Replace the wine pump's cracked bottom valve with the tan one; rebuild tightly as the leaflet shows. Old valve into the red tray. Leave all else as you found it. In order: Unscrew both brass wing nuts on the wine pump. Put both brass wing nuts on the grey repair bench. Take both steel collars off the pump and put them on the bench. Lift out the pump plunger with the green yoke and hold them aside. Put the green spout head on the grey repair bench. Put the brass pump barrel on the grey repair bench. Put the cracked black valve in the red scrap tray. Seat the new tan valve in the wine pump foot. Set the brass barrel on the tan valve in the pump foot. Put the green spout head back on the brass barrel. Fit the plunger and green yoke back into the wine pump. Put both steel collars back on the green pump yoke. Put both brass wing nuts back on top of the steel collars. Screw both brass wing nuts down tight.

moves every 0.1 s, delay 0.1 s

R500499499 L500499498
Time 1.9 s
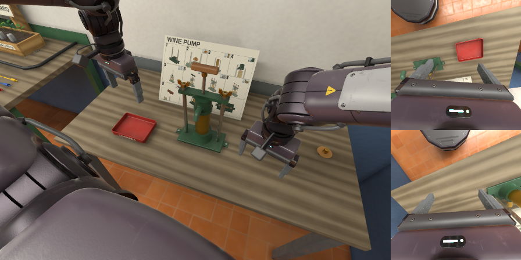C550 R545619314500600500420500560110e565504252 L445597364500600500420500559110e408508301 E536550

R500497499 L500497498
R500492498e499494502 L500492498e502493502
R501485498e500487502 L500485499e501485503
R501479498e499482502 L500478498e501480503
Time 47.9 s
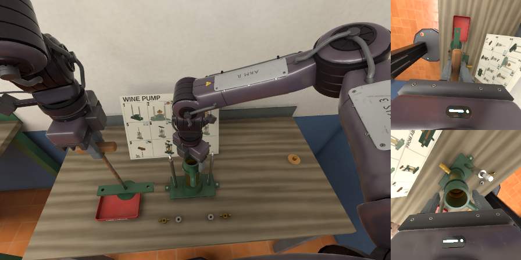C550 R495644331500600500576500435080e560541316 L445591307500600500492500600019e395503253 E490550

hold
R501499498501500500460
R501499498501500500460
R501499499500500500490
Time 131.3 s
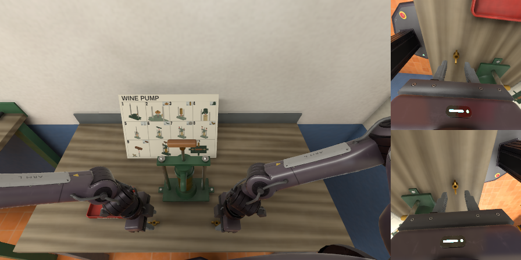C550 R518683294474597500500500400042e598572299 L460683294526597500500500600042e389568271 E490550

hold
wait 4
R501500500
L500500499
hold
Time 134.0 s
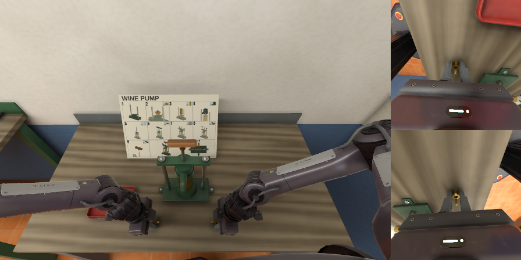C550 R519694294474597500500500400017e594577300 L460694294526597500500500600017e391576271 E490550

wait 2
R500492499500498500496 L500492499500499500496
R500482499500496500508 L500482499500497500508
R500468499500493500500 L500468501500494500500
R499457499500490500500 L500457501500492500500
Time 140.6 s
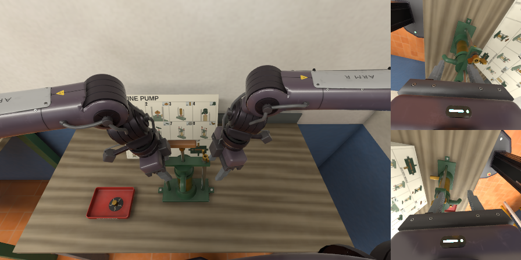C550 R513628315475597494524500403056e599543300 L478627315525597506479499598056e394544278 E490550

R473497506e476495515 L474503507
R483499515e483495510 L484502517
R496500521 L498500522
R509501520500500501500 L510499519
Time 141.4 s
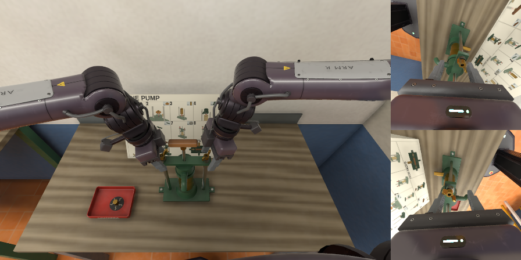C550 R510627323475596493525500403056e596542303 L475627323525597505479500598056e397543280 E490550

R508500477 L506499477
R494498475 L493500476
R482497479 L481502480
R475496489e478496515 L474503490
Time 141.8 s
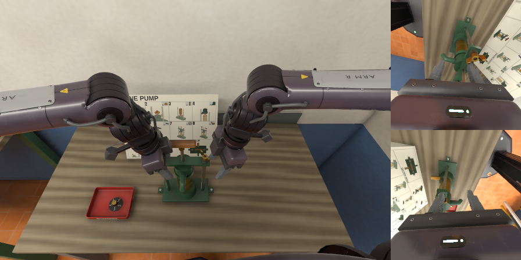C550 R513628315474597494524501403056e599543299 L478627315525597506479500598056e395543279 E490550

R473497501e474495516 L473504502
R479498511e479497512 L479503512
R490499519e487500507 L490501519
R503500521e498500501 L504498520
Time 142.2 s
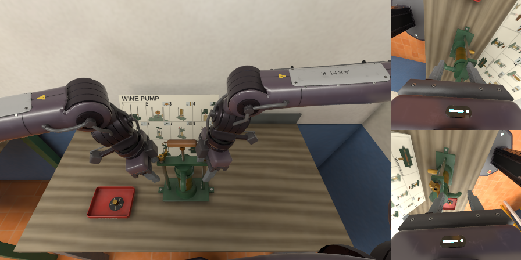C550 R504627316475597493524500403056e591541306 L469628316526596505479500598056e390545275 E490550

R515501519e509500495 L516497518
R524503511 L524496511
R528503501 L528496500
R524503489 L524497489
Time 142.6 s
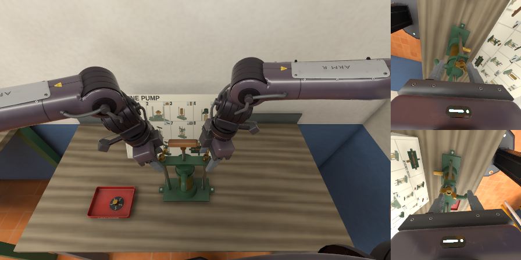C550 R508627323475597493525500403056e594541304 L474628323525597505479501598056e396544280 E490550

R514500481 L514498480
R501498477 L500500477
R487497476 L487501477
R477497483 L477502484e482500485
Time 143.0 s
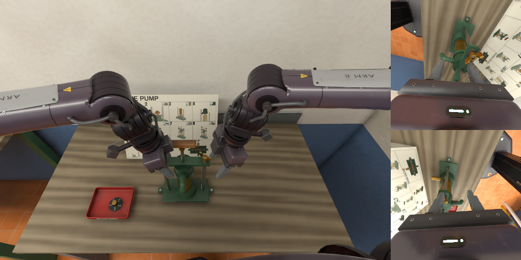C550 R514628318474596494524500403056e599542299 L479627318525597505479500598056e396544280 E490550

R472497495 L472503495e483500485
R475497507 L476503507e490501491
R484499517 L485502517e499499499
R498500521 L497500521
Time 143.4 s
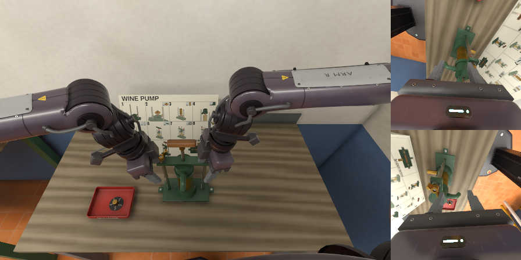C550 R504627315475597494524500403056e592542306 L470628315526596505479500598056e390545275 E490550

R511501520 L510498520
R518502515e510498494 L518497516
R520502508 L520497508
R518502503 L517497501
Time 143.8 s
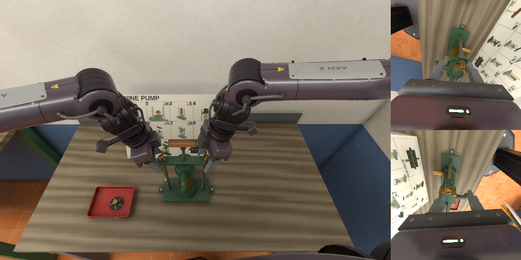C550 R507628322475596493525500403056e593541305 L472628323525597505479501598056e395544279 E490550

R512501498 L511498498
R500501500 L500501501
R488503507 L488505506
R484503509 L484506508
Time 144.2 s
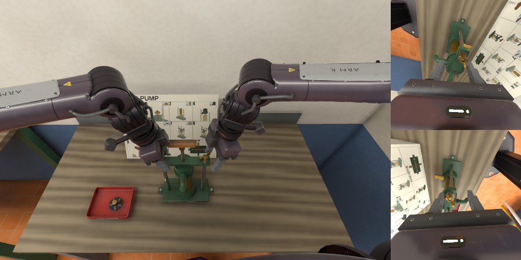C550 R510628324474596494524500403056e595542303 L475628324525597505479500598056e397544281 E490550

R490501504 L490503504
hold
hold
R502499498500500500460 L501498498501500500460
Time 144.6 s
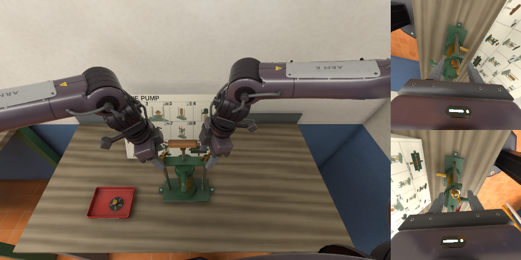C550 R507629326475597493525500403056e592542305 L472630326526597505479500598056e396545280 E490550

R501499499500500500460 L500499499500500500460
R499500500500500500460 L499500500500500500460
hold
L500499499500500500460
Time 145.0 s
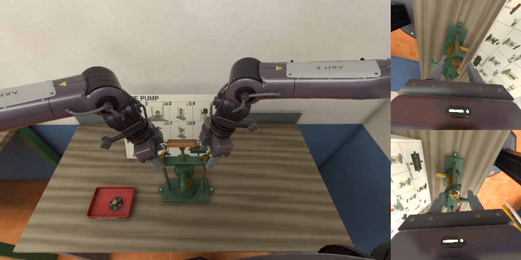C550 R507629326475597493524500403056e591542306 L472629326525597505479500598052e396545280 E490550

R500499498500500500460 L500499498500500500462
R501499498500500500465
hold
hold
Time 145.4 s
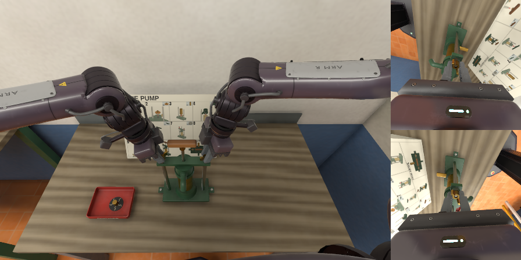C550 R507629326475597493524500403016e591542305 L472629326526597506479500598016e396545280 E490550

hold
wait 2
R500499497500507500500 L500499498500507500500
R500499497500515500500 L500499498500515500500
R500499497500517500500 L500499498500517500500
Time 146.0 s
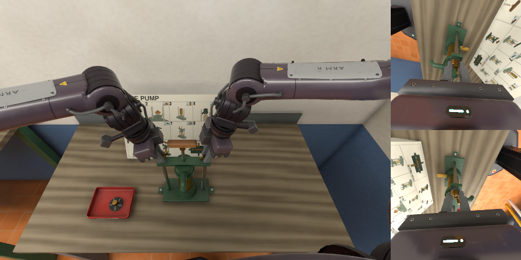C550 R507629326474597494520500402016e592542305 L472629326526597505483500599015e396545280 E490550

R500499497500517500500 L500499498500517500500
R500499497500517500500 L500499498500517500500e510492506
R500499497500518500500e499498500 L500499498500517500500
R501499497500518500500 L500499498500518500500
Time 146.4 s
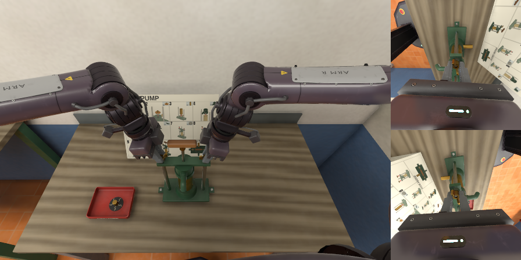C550 R507629326474597501495500400016e594544304 L472629326526597498509500600015e398542281 E490550

R501499497500518499500 L500499498500518500500
R501499497500518499500 L500499498500517500500
R501499497500517500500 L500499498500516500500
R501499497500511500500 L500499498500511500500
